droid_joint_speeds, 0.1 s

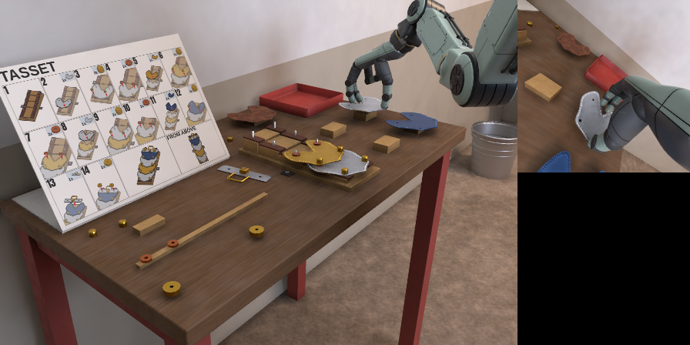R joints 38 24 83 26 -81 -44, 626 -294 858, 0 0 -100, 99 15 0, 68, tips 19 7 149, 30 99 150, 8 88 150, -13 50 69. Torso joints 660. Base. Camera -190 783 1277, 69 -58 -43, -65 -76 -1

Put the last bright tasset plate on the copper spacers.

[-0.30, -0.36, 0.69, -0.22, -0.19, 0.39, 0.54, 0.000, 0.000, 0.000, 0.000, 0.000, 0.000, 0.000, 0.000, 0.000, -0.010, 0.009, -0.005, 0.000, 0.000, 0.000, 0.00]
